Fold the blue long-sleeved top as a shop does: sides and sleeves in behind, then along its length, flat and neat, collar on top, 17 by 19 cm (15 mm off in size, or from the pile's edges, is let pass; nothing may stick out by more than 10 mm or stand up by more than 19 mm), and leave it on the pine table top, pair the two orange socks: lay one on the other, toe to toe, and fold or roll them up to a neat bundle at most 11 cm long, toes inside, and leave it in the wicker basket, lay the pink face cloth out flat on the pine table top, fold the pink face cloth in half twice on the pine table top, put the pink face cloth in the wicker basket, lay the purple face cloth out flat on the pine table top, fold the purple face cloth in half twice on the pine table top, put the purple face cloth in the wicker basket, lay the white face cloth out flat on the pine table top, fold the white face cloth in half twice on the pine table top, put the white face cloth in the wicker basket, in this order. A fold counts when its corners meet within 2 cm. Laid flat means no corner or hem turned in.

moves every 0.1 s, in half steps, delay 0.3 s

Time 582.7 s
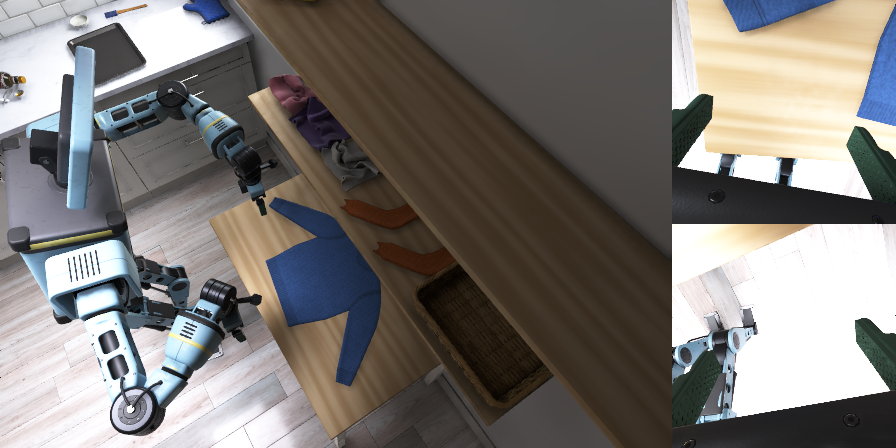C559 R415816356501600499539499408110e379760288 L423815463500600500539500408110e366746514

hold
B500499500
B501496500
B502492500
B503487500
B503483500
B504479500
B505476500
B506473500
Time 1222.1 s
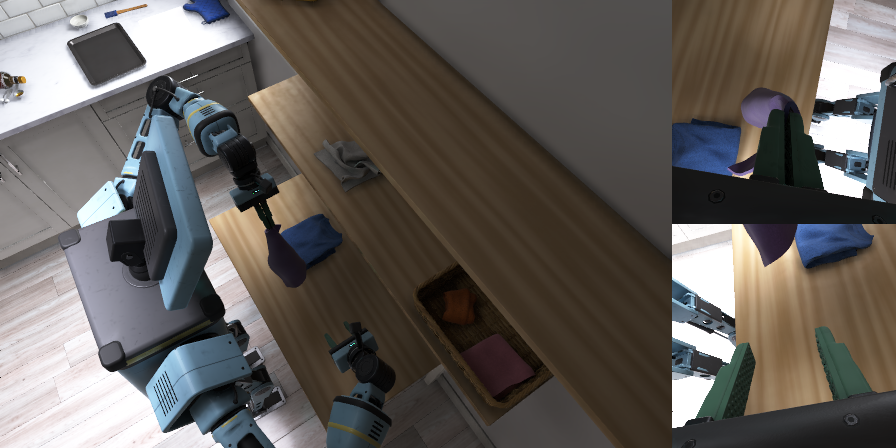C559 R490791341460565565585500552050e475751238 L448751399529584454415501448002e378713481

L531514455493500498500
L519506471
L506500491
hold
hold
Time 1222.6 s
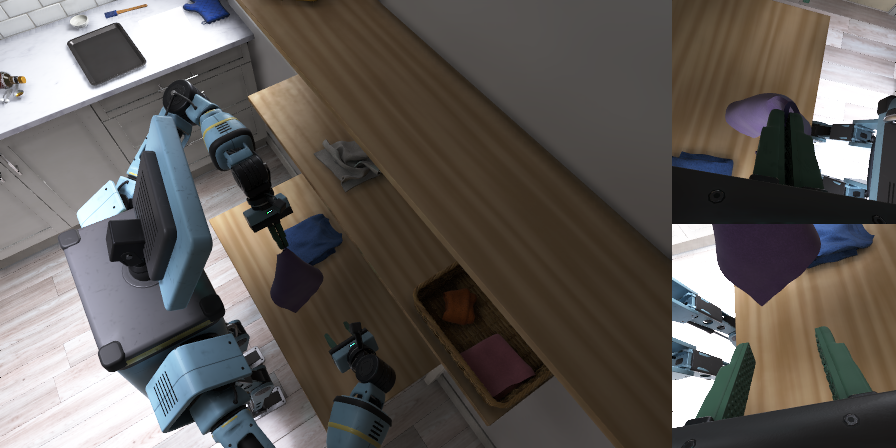C559 R490791341460565565585500552050e475751238 L456755385531581450415500448002e391711475

hold
hold
hold
hold
hold
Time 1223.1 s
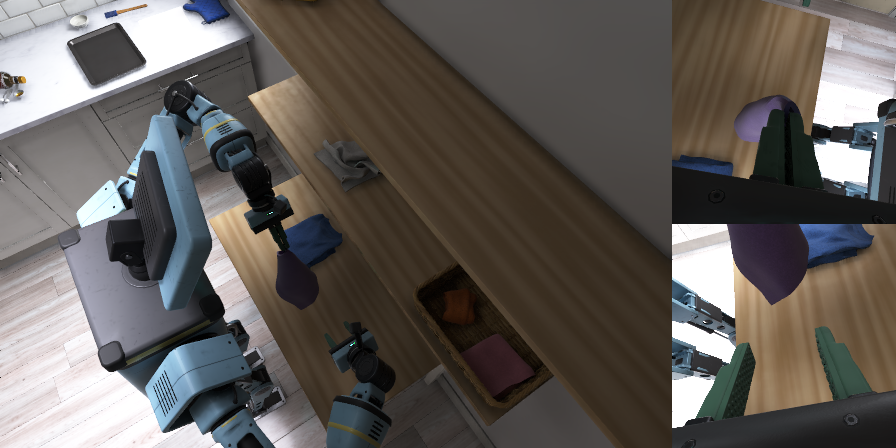C559 R490791341460565565585500552050e475751238 L457755385531581450415500448002e392711474

hold
hold
hold
hold
hold
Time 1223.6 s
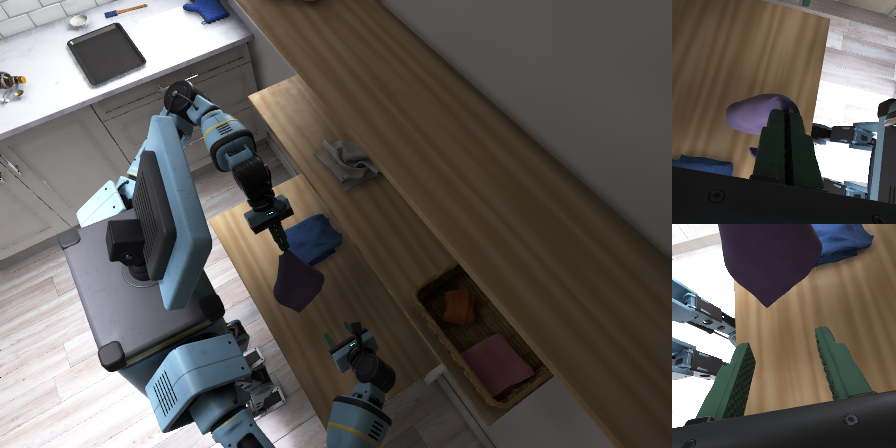C559 R490791341460565565585500552050e475751238 L457755385531581450415500448002e392711474

hold
hold
hold
hold
hold
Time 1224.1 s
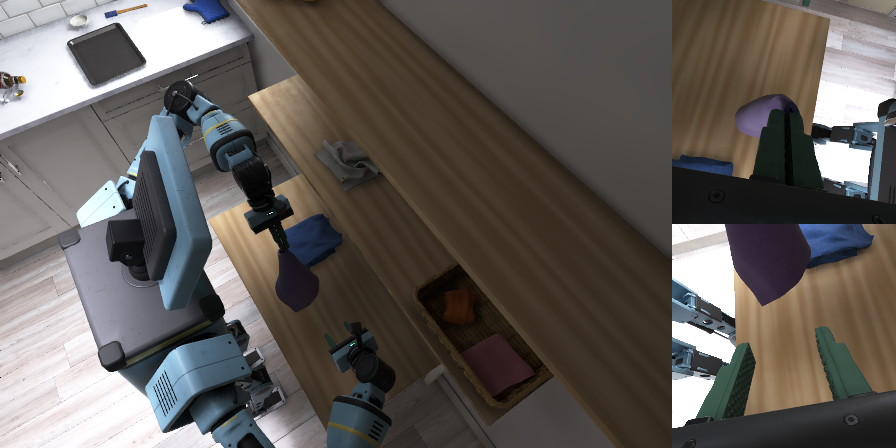C559 R490791341460565565585500552050e475751238 L457755385531581450415500448002e392711474

hold
hold
hold
L500500500489474515500
L500500500481448531500
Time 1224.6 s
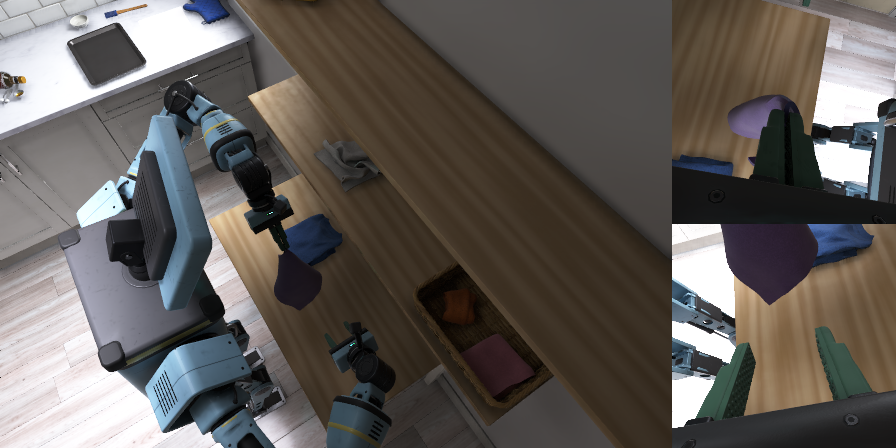C559 R490791341460565565585500552050e475751238 L457755385531581450415500448002e392711474

L500500500477440536500e491474491
L500500500477442536500
L498500501477442536500
L500498500479442535500
L500500500477440536500e489472488
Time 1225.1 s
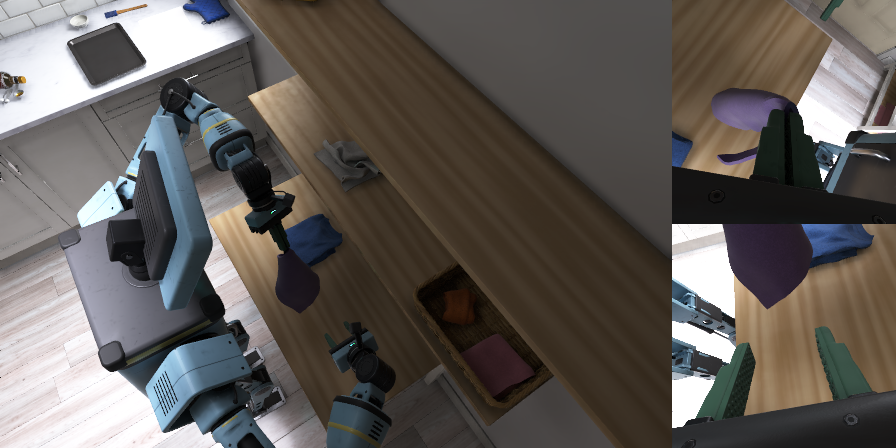C559 R490791341460565565585500552050e475751238 L457755385531581450441475423002e391708473

L500500500477440536500
L500500500477440536500
L500500500477442536500e491474487
L500498500477442536500
L500498500479442535500
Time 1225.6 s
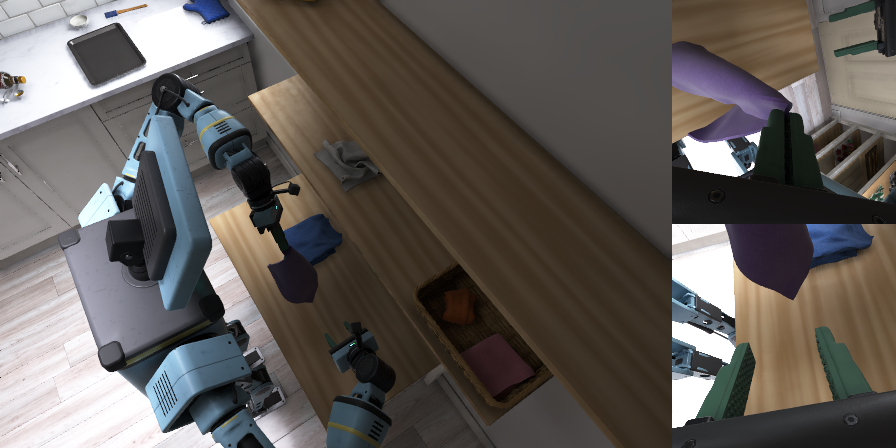C559 R490791341460565565585500552050e475751238 L457754385531581450503446416002e389701471

L500500500479440535500
L498500501477440536500e486468481
L500500500477442536500
L500500500479442535500
L500502500477442536500e496486488
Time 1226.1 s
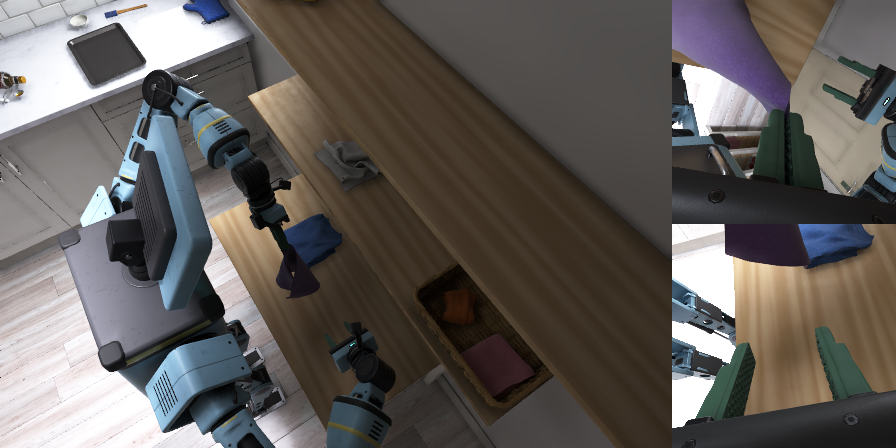C559 R490791341460565565585500552050e475751238 L457755385531581450563443448002e386694467

L500498500477440536500e499498498
L500500500479440535500
L500500500480444534500e498494497
L499498498488466521500
L498500501495490506500
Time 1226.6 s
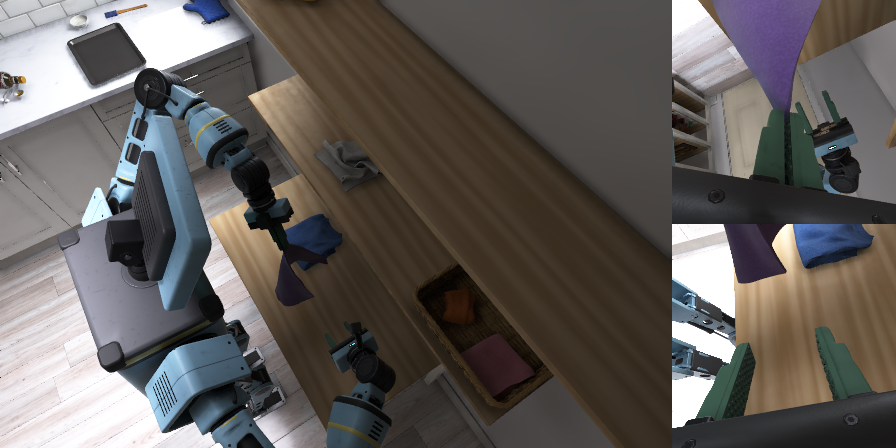C559 R490791341460565565585500552050e475751238 L457755385531581450594466504002e384689463

hold
L500500500
hold
hold
hold
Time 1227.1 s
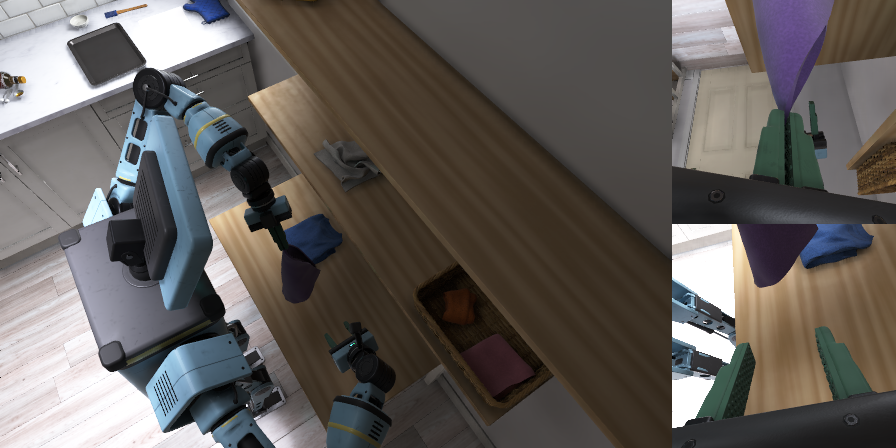C559 R490791341460565565585500552050e475751238 L457754385531581450594479526002e384688463

hold
hold
hold
hold
hold
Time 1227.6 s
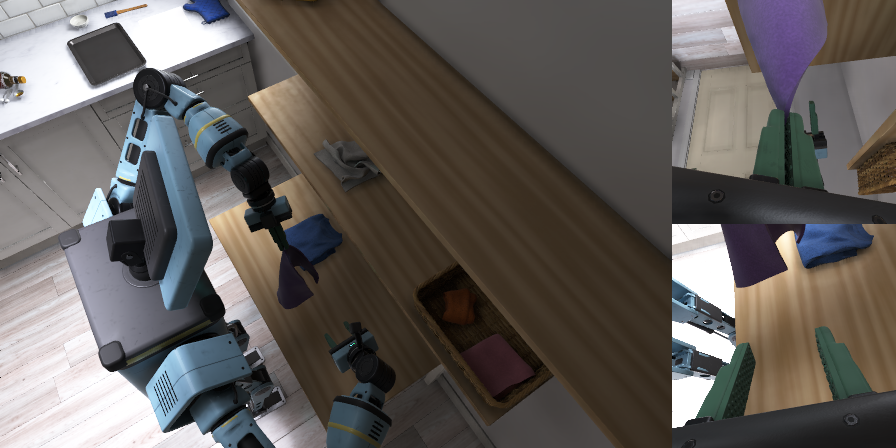C559 R490791341460565565585500552050e475751238 L457754385531581450594479526002e384689462

hold
hold
hold
hold
hold
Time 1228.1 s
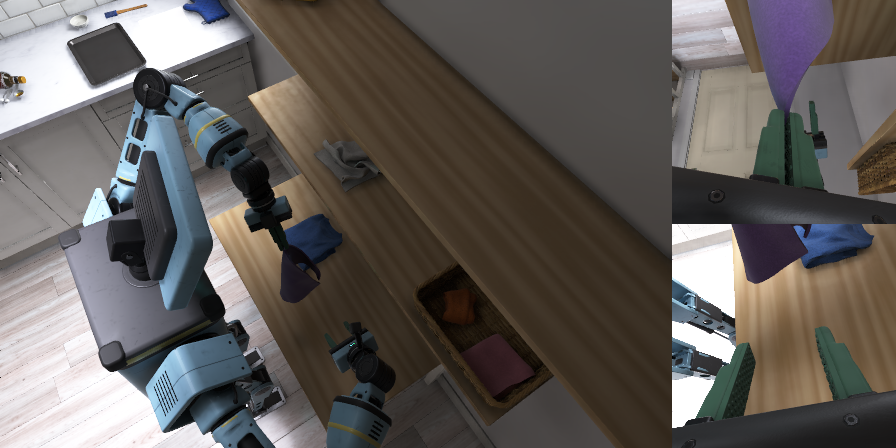C559 R490791341460565565585500552050e475751238 L457755385531581450594479526002e384689462

hold
hold
hold
hold
hold
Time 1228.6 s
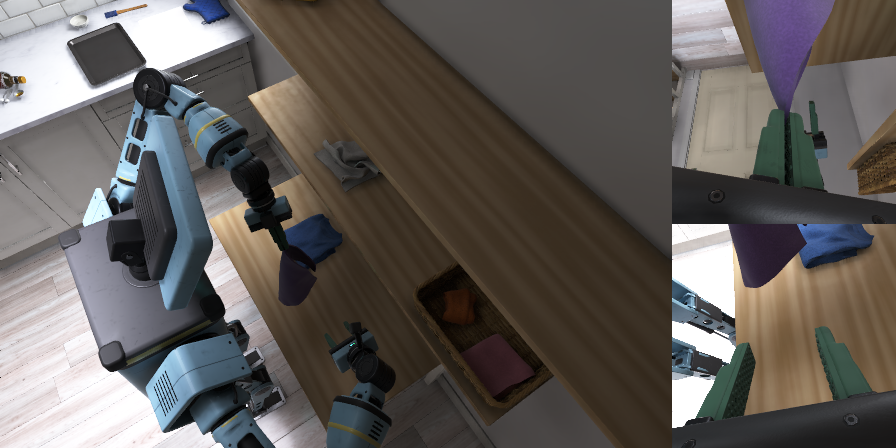C559 R490791341460565565585500552050e475751238 L457754385531581450594479526002e384689462

hold
hold
hold
hold
hold
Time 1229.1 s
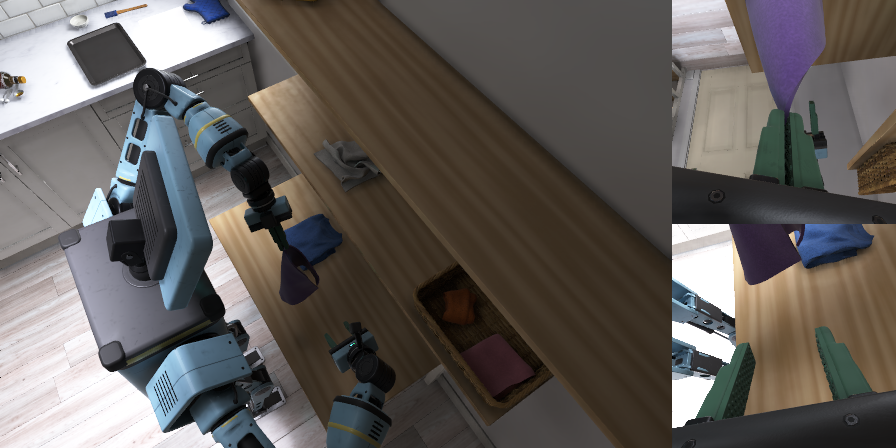C559 R490791341460565565585500552050e475751238 L457754385531581450594479526002e384689462

hold
hold
hold
hold
hold
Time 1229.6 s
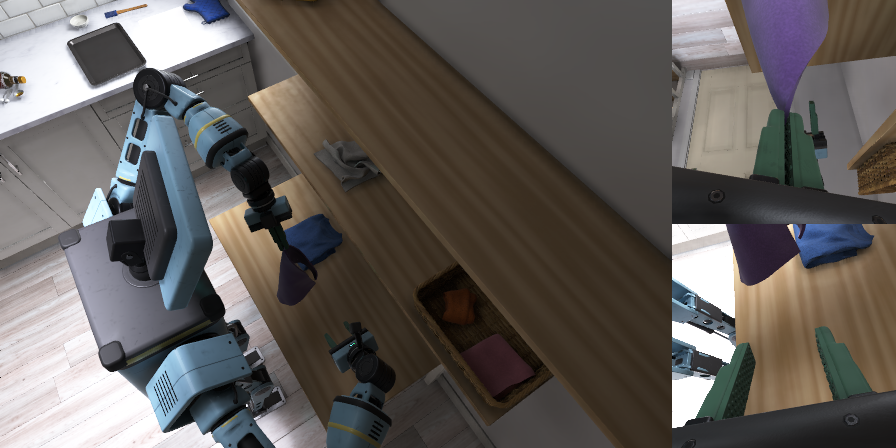C559 R490791341460565565585500552050e475751238 L457754385531581450594479526002e384689463

hold
hold
hold
hold
hold
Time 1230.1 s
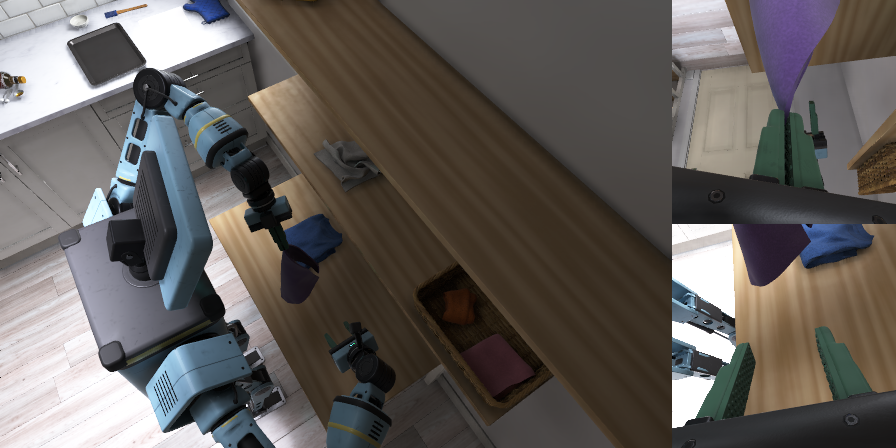C559 R490791341460565565585500552050e475751238 L457754385531581450594479526002e384689462

hold
hold
hold
hold
hold
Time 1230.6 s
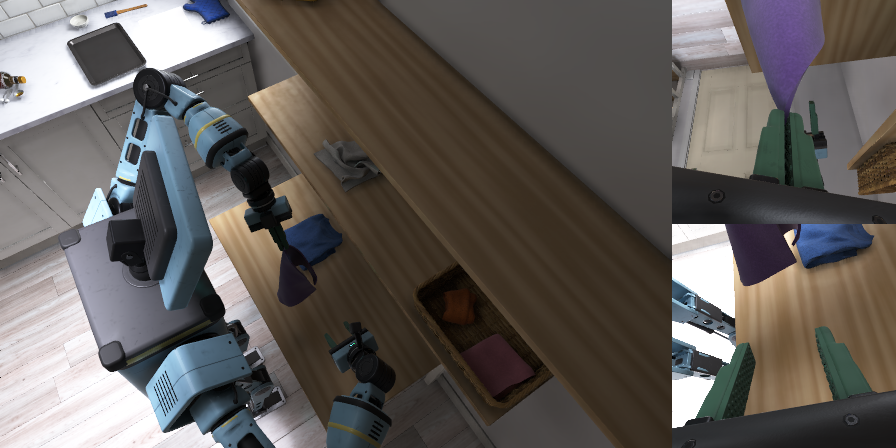C559 R490791341460565565585500552050e475751238 L457754385531581450594479526002e384689462

hold
hold
hold
hold
hold
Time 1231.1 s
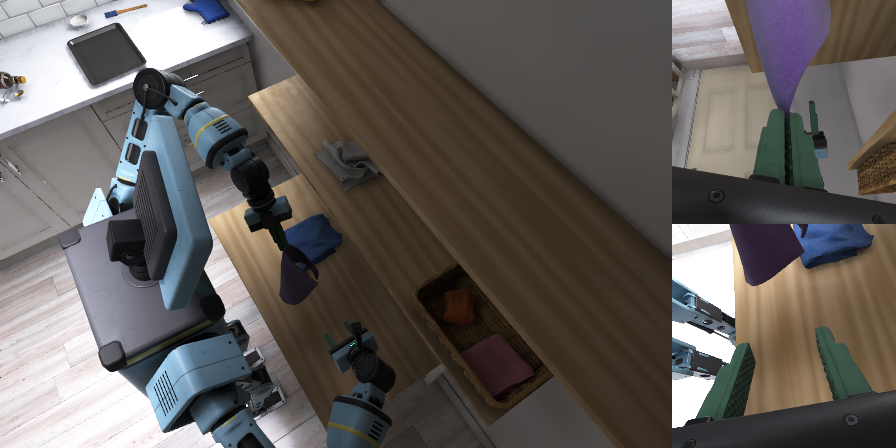C559 R490791341460565565585500552050e475751238 L457754385531581450594479526002e384689462

hold
hold
hold
hold
hold
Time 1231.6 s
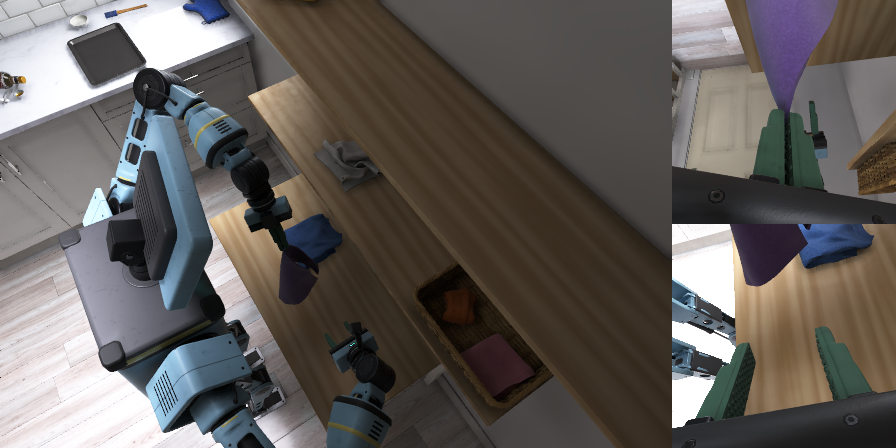C559 R490791341460565565585500552050e475751238 L457754385531581450594479526002e384689462

hold
hold
hold
hold
hold
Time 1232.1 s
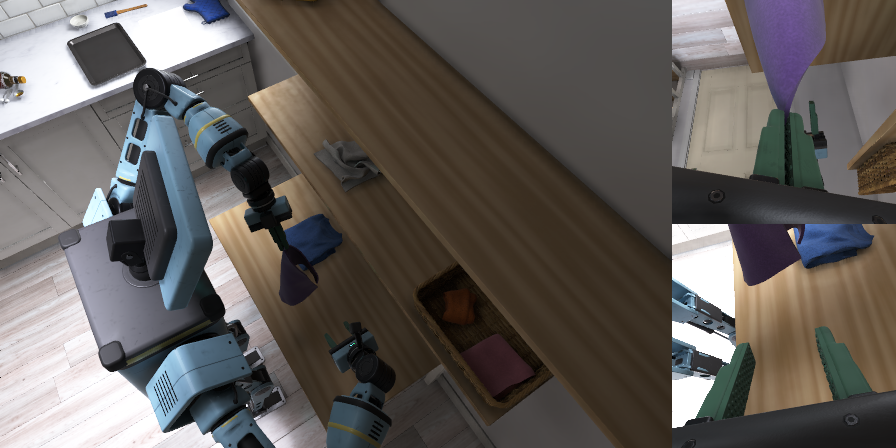C559 R490791341460565565585500552050e475751238 L457754385531581450594479526002e384689462

hold
hold
hold
hold
hold
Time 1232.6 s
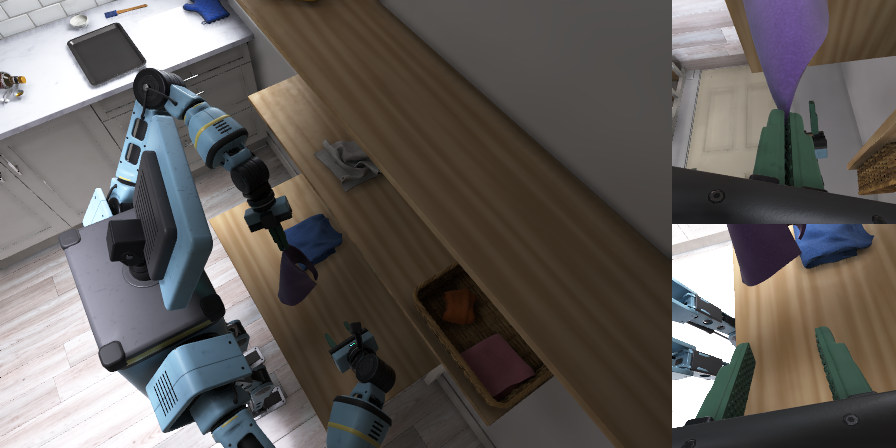C559 R490791341460565565585500552050e475751238 L457754385531581450594479526002e384689462

hold
hold
hold
hold
hold
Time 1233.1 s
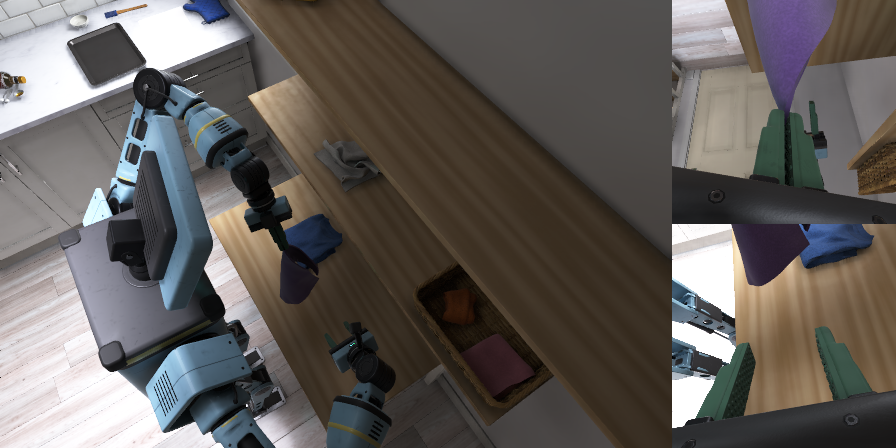C559 R490791341460565565585500552050e475751238 L457754385531581450594479526002e384689462

hold
hold
hold
hold
hold
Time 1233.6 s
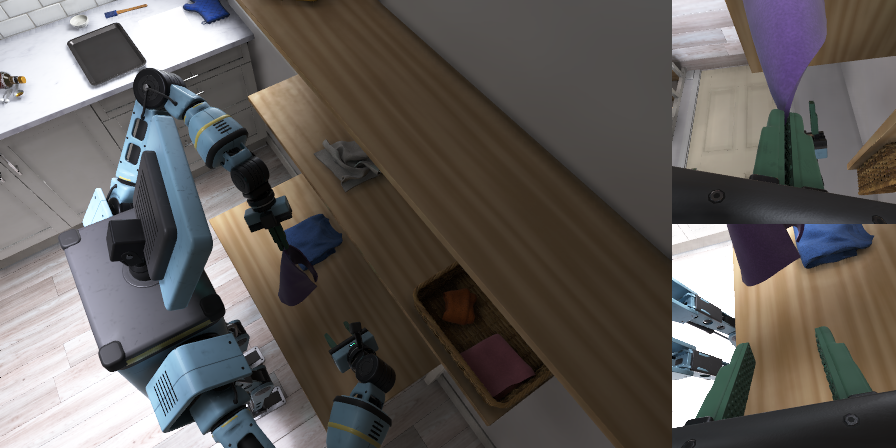C559 R490791341460565565585500552050e475751238 L457754385531581450594479526002e384689462

hold
hold
hold
hold
hold
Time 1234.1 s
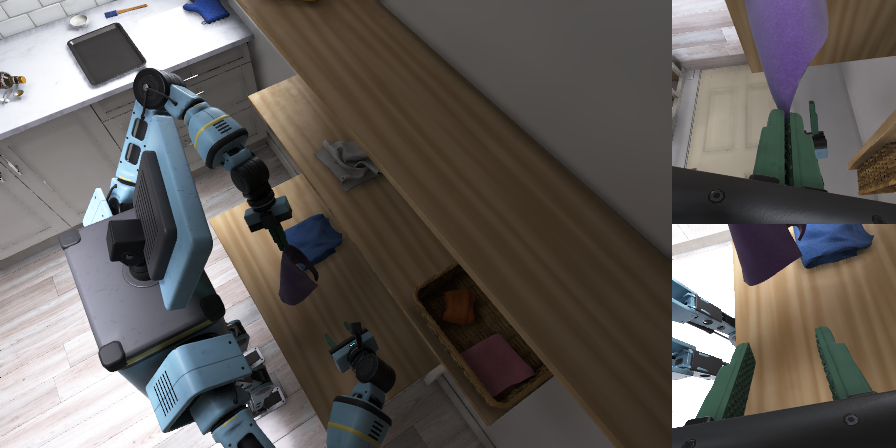C559 R490791341460565565585500552050e475751238 L457755385531581450594479526002e384689462

hold
hold
hold
hold
hold
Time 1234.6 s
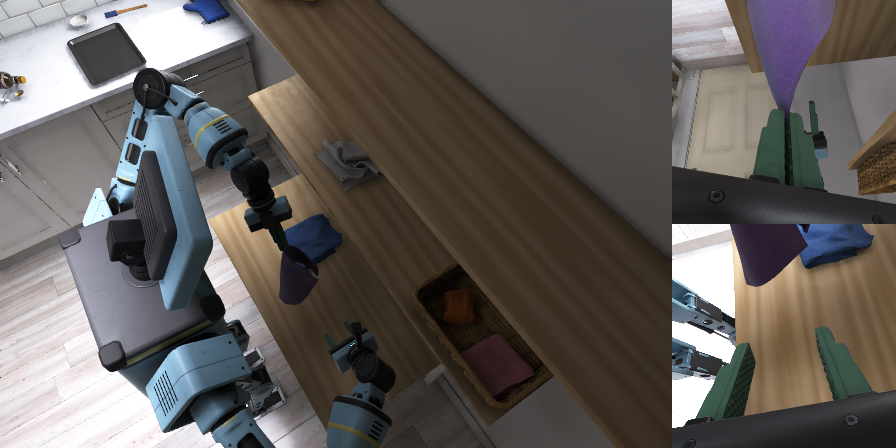C559 R490791341460565565585500552050e475751238 L457754385531581450594479526002e384689462

hold
hold
hold
hold
hold
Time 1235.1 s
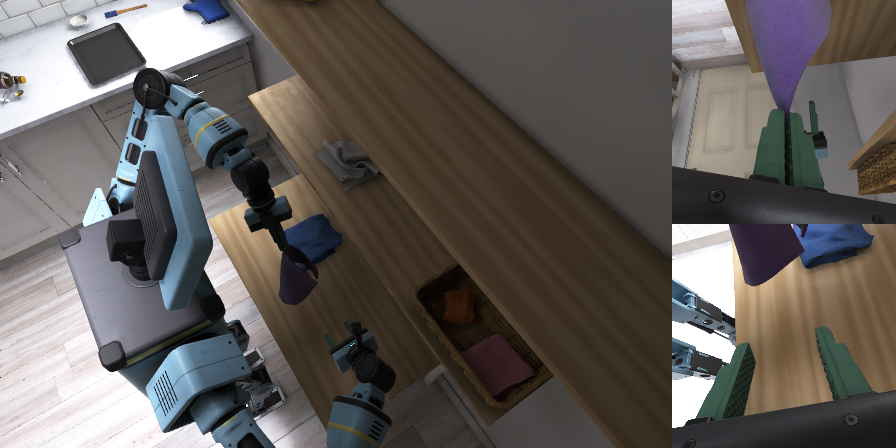C559 R490791341460565565585500552050e475751238 L457754385531581450594479526002e384689462

hold
hold
R499508506505494504497 L501500502500508500500
R498516511509490506500 L500502503500518500500
R498518514510488507500e516516518 L501502504498520501500
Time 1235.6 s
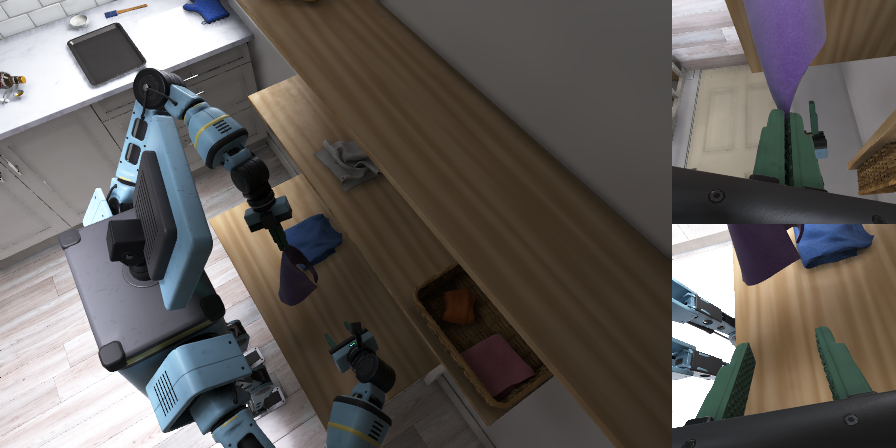C559 R490791341460565565585500552050e475751238 L457754385531581450594479526002e384689462

R498516514509488509500 L501500502498522501500
R497514512509488509500 L498500501500522500500
R494518512509488509497 L500504503501522502500
R495516514510488507500 L501500502500522500500
R496516515510488507500 L498502501500522500500
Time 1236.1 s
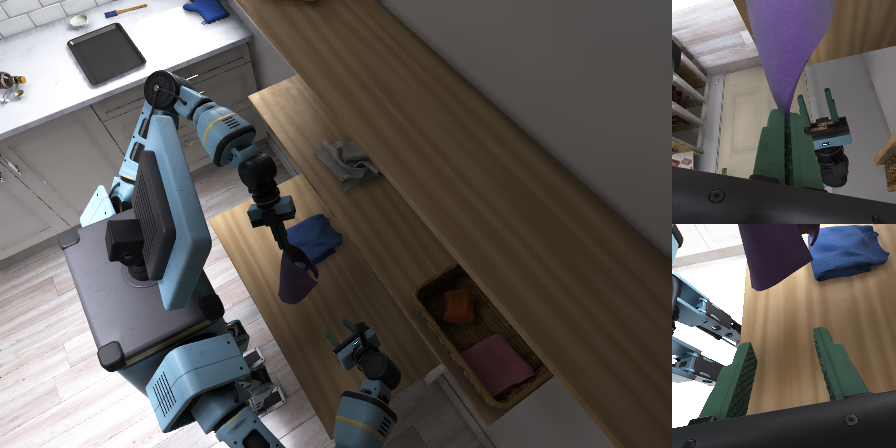C559 R489795344450557565580501561047e478755241 L457755386522580445597479509002e387695466

R498514514510488507500 L500502503500522500500
R495512514510488507500 L500500503500522500500
R495514514509488509500 L498500501501522502500
R495514514509488509496 L500502500501522502500
R495512514508486507500 L500502500500522500500
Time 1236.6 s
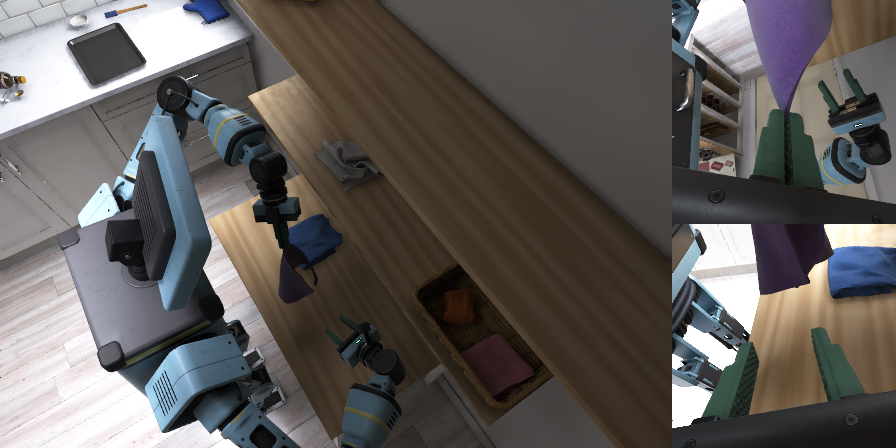C559 R488799348438546564572500570044e482762247 L457755386511581442597479489002e392702469

R493512515506486508500 L500500503500522500500e521530505
R493512515506488508500 L500500503500520500500
R493512515506488508500 L500502503500520500500
R493510515506486508500 L500498500500522500500
R493510515504486509500 L500502500500522500500
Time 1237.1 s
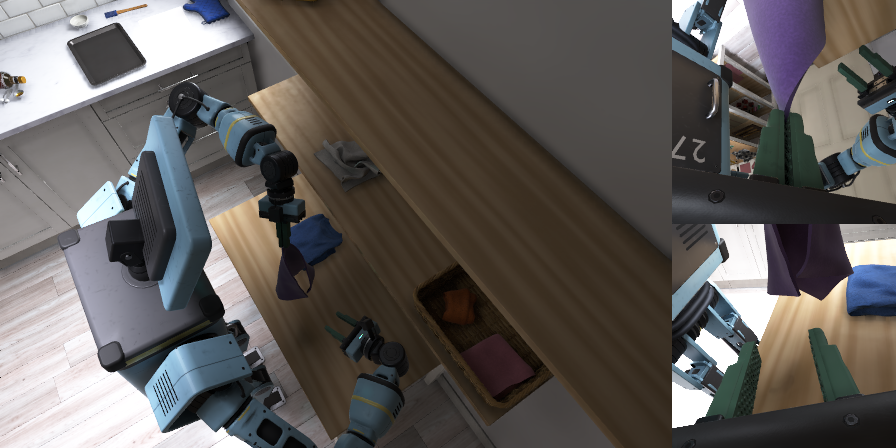C559 R487803351427536558562500578040e485770255 L456755387498581441593480469002e397708469

R493510515504488509497 L500502503500522500500
R492510516506488508500 L500500503500522500500
R492510516506486508500 L498500501500522500500
R492510516506486508500 L498500501501522502500
R492508516506488508500 L501500502501522502500
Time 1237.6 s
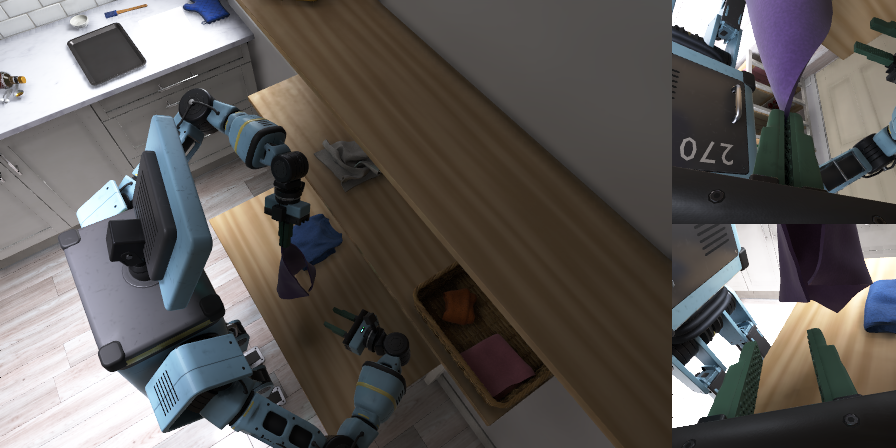C559 R485806356418527550552501585037e488776264 L456755387487581443584479451002e403712468

R493508515506488508500 L501500502500520500500
R497506510 L498500501500512500500
R498502504501498502500 L498500501
hold
hold
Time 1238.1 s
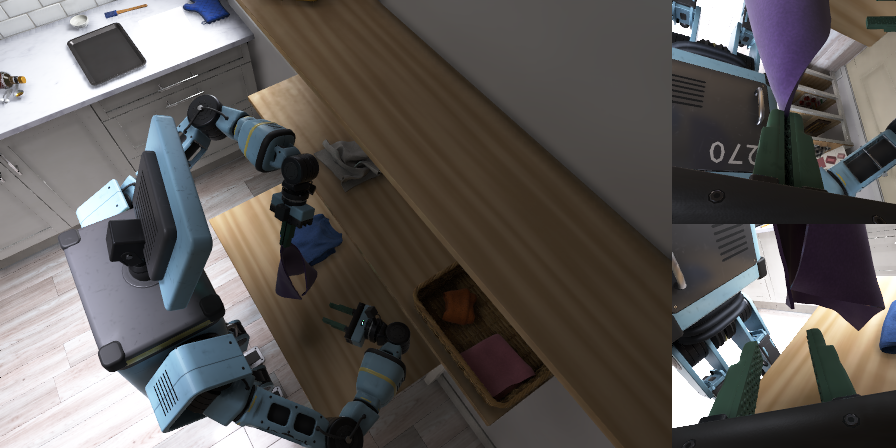C559 R483808360410518541541500591037e489782274 L456755388476581447574480435002e408715464

hold
hold
hold
L500500500
hold
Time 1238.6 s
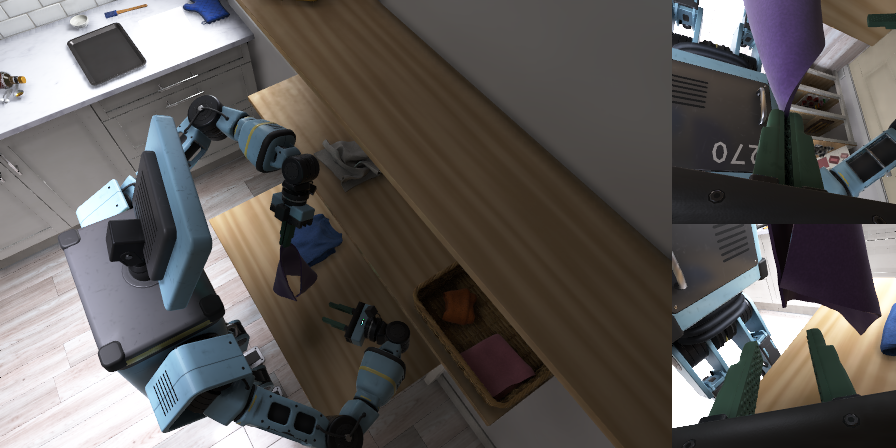C559 R483808360410517541541500591037e489783275 L456755388475581447573480435002e408715464

hold
hold
hold
hold
hold
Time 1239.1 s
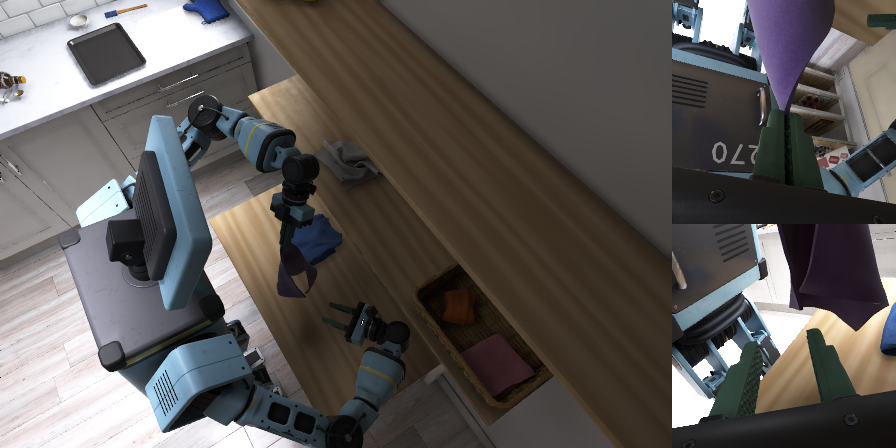C559 R483808360410517541541500591037e489783275 L456755388475581447573480435002e408715464

hold
hold
hold
hold
hold
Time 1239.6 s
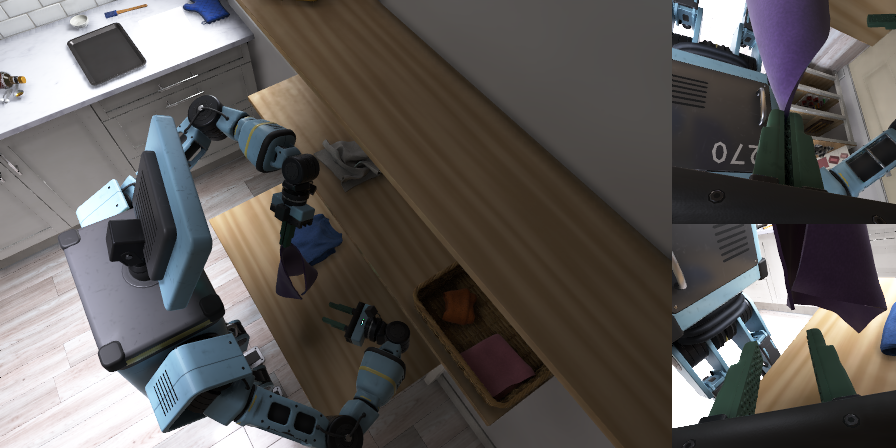C559 R483808360410517541541500591037e489783275 L456755388475581447573480435002e408715464

hold
hold
hold
hold
hold
